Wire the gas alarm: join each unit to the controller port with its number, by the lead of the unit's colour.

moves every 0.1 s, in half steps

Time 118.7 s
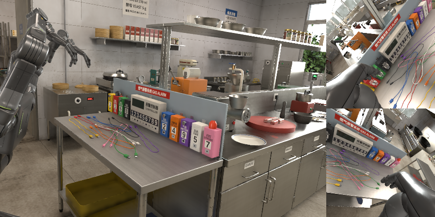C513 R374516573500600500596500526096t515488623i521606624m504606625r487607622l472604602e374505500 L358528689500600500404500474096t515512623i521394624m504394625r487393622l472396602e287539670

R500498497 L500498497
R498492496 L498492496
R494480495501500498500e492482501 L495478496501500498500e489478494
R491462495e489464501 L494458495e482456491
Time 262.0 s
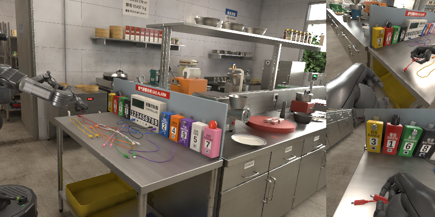C513 R350617721480588544592502538001t518535606i519556608m506544563r490541557l478541551e355573612 L290597770522574437406500467013t515473624i515434625m506456574r490459566l479461559e202585744

R539496492497560500500t501510495m500501499l500501499
R540498490496560499500t501509496r500501499
R540498493496560499500t501511494i501490494r500502499
R542500492496560499500t501510495i501491495
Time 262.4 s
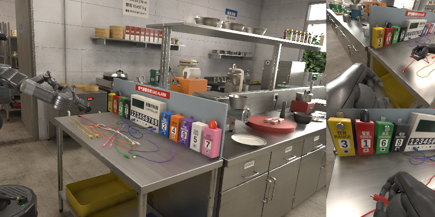C513 R358617720496588546600502505001t517535606i519556608m506545563r490543556l478542551e354579620 L290597770522574437406500467013t515473624i515434625m506456574r490459566l479461559e202585744

R540498493496560499500t501512494i502489494
R542498492496560499500t501511494i502490494
R540498493496560499500t502512494i502489494e488520561
R540498493496560499500t502511494i502490494e488516561
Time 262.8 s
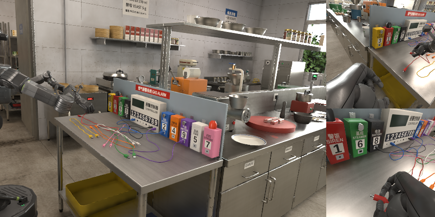C513 R367618718513590542594502466001t517535606i519556608m506545563r490543556l478542551e352584630 L290597770522574437406500467013t515473624i515434625m506456574r490459566l479461559e202585744

R542496495497560498500t502509496i502492496e486512565
R542498495496558499500e484514563
R541498496496556499500t501509496e484506563
R531498496497546500500e494490551
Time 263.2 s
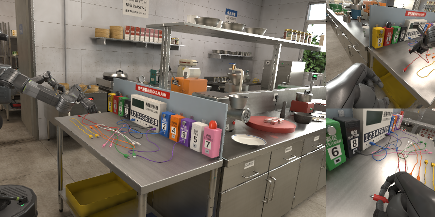C513 R377618717529591530571500430001t518534606i520556608m506545563r490543556l478542551e349586642 L290598770522574437406500467013t515473624i515434625m506456574r490459566l479461559e202585744

R522496497498534499500e505470536
R512496497498520499500e510470520
hold
hold
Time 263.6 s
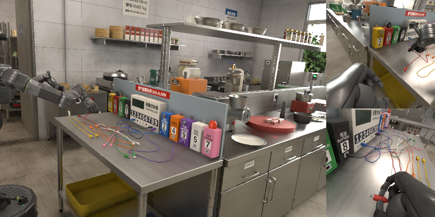C513 R380618717533591526562499422001t518534606i520556608m506545563r490543556l478542551e350582647 L290597770522574437406500467013t515473624i515434625m506456574r490459566l479461559e202586744

hold
hold
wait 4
B504500500
B514501500
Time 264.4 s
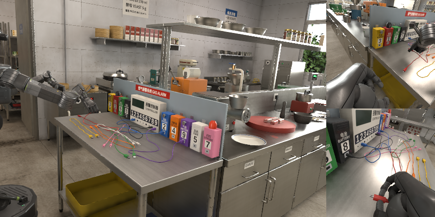C513 R380617717533591526563500422001t517534606i520556608m506545563r490543556l478542551e350582647 L291597770522574437406500467013t515473624i515434625m506456574r490459566l479461559e202586744

B528502500
B540503499
B548503499
B549503499
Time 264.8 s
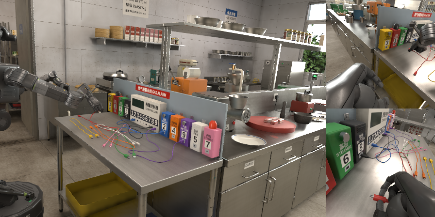C513 R385618730533591526562500422001t517534606i520556608m506545563r490543556l478542551e355582660 L296598784522574437406500467013t515473624i515434625m506456574r490459566l479461559e208585758

B544503500
B533503500
B519502500
Rt503509495
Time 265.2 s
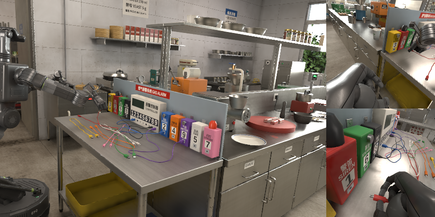C513 R391618745533591526562499422001t517534606i520556608m506545563r490543556l478542551e361582673 L302598798522574437405500467013t515473624i515434625m506456574r490459566l479461559e212586771

hold
hold
hold
hold
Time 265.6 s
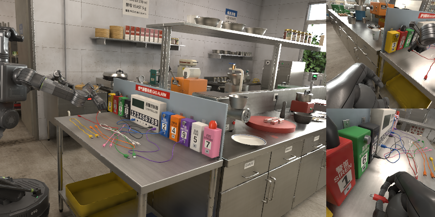C513 R391618743533591526562500422001t519534606i520556608m506545563r490543556l478542551e361582673 L302597797522574437405500467013t515473624i515434625m506456574r490459566l479461559e213586771

hold
hold
hold
hold
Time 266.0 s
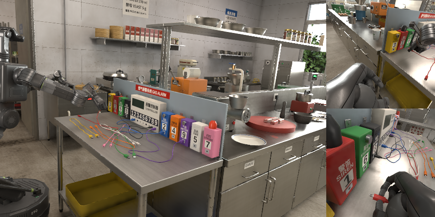C513 R391618744533591526562500422001t519534606i520556608m506545563r490543556l478542551e361582674 L302597797522574437405500467013t515473624i515434625m506456574r490459566l479461559e213586771

hold
hold
R514506511499504502500
R531516522498508503500
R544520531496510505500
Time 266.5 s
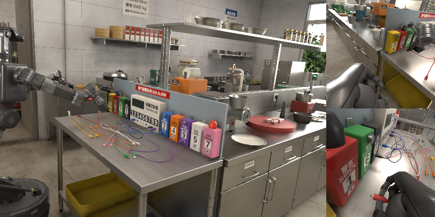C513 R394619745533591524560500420001t519534606i520556608m506545563r490543556l478542551e360582676 L302597797522574437406500467013t515473624i515434625m506456574r490459566l479461559e213586771

R543518533498508503500t501510495i500491495
R535510530499506502500t502512494i501489493
R526502522t502514493i502487493
R514496511t502516491i503486491
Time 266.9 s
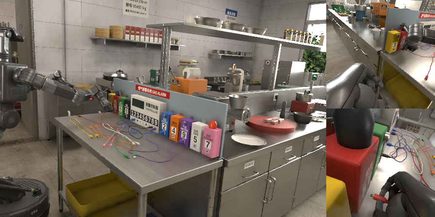C513 R401623751532592522557500418001t519535606i519556607m506545563r490543556l478542551e357581684 L302597797522574437406500467013t515473624i515434625m506456574r490459566l479461559e213586771

Rt501512494i501489494
Rt501509496i500492495
Ri502492496
hold
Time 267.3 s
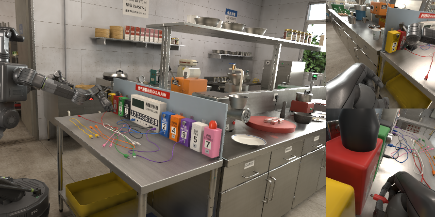C513 R402622752532592522557500418001t519535606i518557608m506545563r490543556l478542551e357581685 L302597797522574437406500467013t515473624i515434625m506456574r490459566l479461559e213586771

R500498500500496500500
R500498503500492500500
R503498502501490498500
R503498502
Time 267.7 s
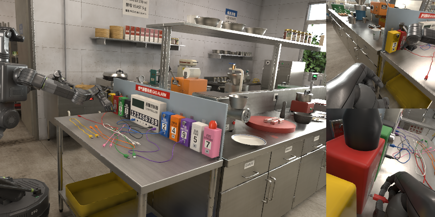C513 R402623752531592523560500420001t519535606i520557608m506545563r490543556l478542551e358581684 L302597797522574437406500467013t515473624i515434625m506456574r490459566l479461559e213586771

R505498504
R502496507500502500500
R502496507
R502496504t502511495i501489494
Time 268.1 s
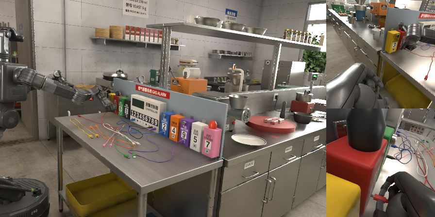C513 R403623753531592523561500420001t518535606i520557608m506545563r490543556l478542551e357580685 L302597797522574437406500467013t515473624i515434625m506456574r490459566l479461559e213586771

Rt502513493i501488492
Rt503514492i502486491
Rt503516491i502484490
Rt503518490i500482488
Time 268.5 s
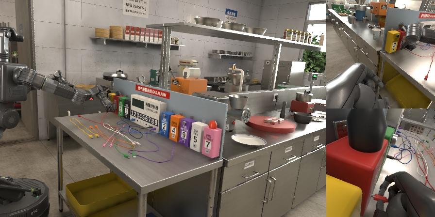C513 R404623753531592523560500420000t517535606i520556608m506545563r490543556l478542551e357580685 L302597797522574437405500467013t515473624i515434625m506456574r490459566l479461559e213585771

Rt504519489i503482488
hold
Rt505521487i505480486
R500496500499498502500t505523485i505478484
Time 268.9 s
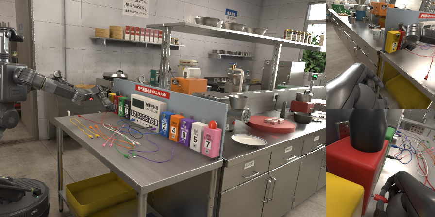C513 R404623753532592523560500420000t518535606i519556607m506545563r490543556l478542551e357580685 L302597797522574437406500467013t515473624i515434625m506456574r490459566l479461559e213586771

R500496500498496503500t505525483i506477483
R502496501
hold
R505496504500504500500
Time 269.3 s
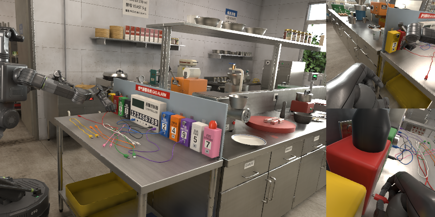C513 R404623753530593523562500421000t518536606i519556608m506545563r490543556l478542551e357580685 L302597797522574437406500467013t515473624i515434625m506456574r490459566l479461559e213586771

R508496506500506500500
R508496509500508500500
R510496510500508500500
R511496511500510500500
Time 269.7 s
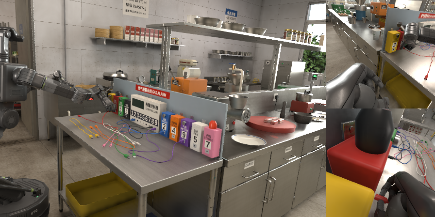C513 R404623754530593521558499419000t517536605i519556608m506545563r490543556l478542551e356580688 L301597797522574437406500467013t515473624i515434625m506456574r490459566l479461559e213585771

R513496513501510498500
R511496511501510498500
R513496513501508498500
Rt506524484i506476482
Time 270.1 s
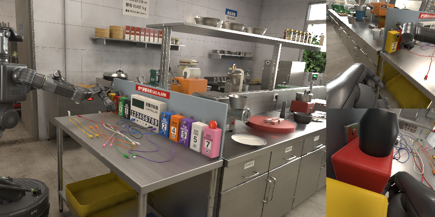C513 R405622755532593519554499416000t515536605i519557608m506545563r490543556l478542551e354579692 L301597797522574437405500467013t515473624i515434625m506456574r490459566l479461559e213585771

R513496510502500501500
R506498502502488501500
R501498496500478500500
R498498496500480500500
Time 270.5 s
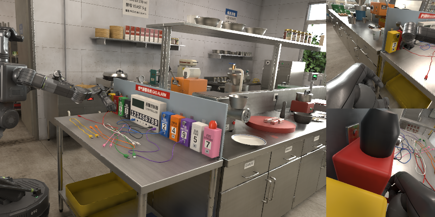C513 R406622755531593521556500417000t514536605i518557608m506545563r490543556l478542551e355579690 L301597797522574437406500467013t515473624i515434625m506456574r490459566l479461559e213585771

R500498497500490500500
hold
hold
Rt504519488i504481487
R499498502t501507497i501493497
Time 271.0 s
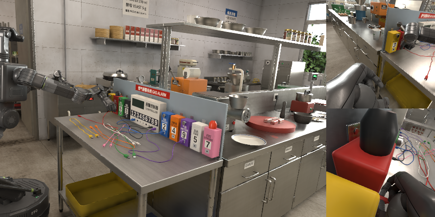C513 R405622755530593523561500421000t515536605i518557608m506545563r490543556l478542551e356580688 L302597797522574437406500467013t515473624i515434625m506456574r490459566l479461559e213585771

Rt500499500i500499500
Rt500499500i500501500
Rt500498500i500501500
R497496498t501498500i500501500
R494480495t501494501i499506499m500500502r500499501l500499501e506488495
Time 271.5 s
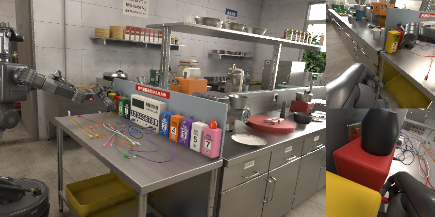C513 R405622755530593523561500421004t515533606i518559609m506545563r490543556l478542551e356580688 L302597797522574437406500467013t515473624i515434625m506456574r490459566l479461559e213586771

R487460487t501494501i499507499m500499506r500499502
R471438475t501497500i499505499m500498507r500498506l501498505
R451432462500496500500t502500500i500501500m500499507r500499504l501499504
R434438452503478500500m500500505r500497504l501499506
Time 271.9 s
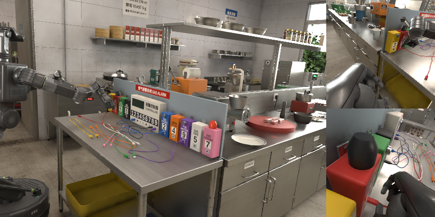C513 R401613751530593523562500421011t516528606i517566607m506543570r490541561l478540555e360577683 L302597797522574437406500467013t515473624i515434625m506456574r490459566l479461559e213585771

R425454450503458500500m500501504r500498504
R427474454504444501500l500499503e530492395
R432490463504438501500e526484397
R439500468504434501500r500501501l500500501
